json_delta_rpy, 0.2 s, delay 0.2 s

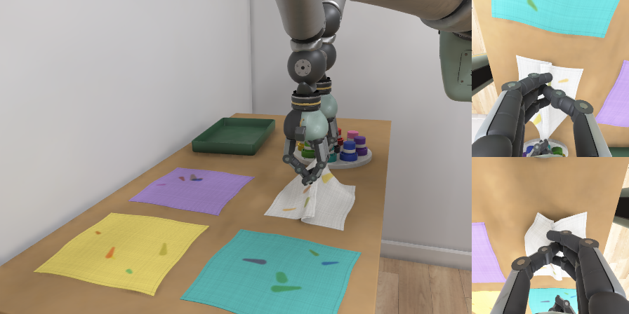R 390 40 105, 0 0 -100, -99 -11 0, 0, tips 0 6 141, 23 4 141, 0 13 151, -23 4 141. L 368 216 105, 0 0 -100, 99 10 0, 0, tips 0 -3 139, 23 -6 143, 0 -12 149, -23 -5 143. Base. Camera 120 1037 443, 42 -84 -33, -90 -44 -4

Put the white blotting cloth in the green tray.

{"left": {"position": {"x": -0.7, "y": -1.3, "z": -4.2}, "grip": 0.57, "thumb": {"thumb_x": 0.0, "thumb_y": 6.0, "thumb_z": -0.5}, "index": {"index_x": 0.0, "index_y": -6.9, "index_z": -1.0}, "middle": {"middle_x": 0.0, "middle_y": -4.2, "middle_z": -0.4}, "ring": {"ring_x": 0.0, "ring_y": -7.9, "ring_z": -1.2}}}
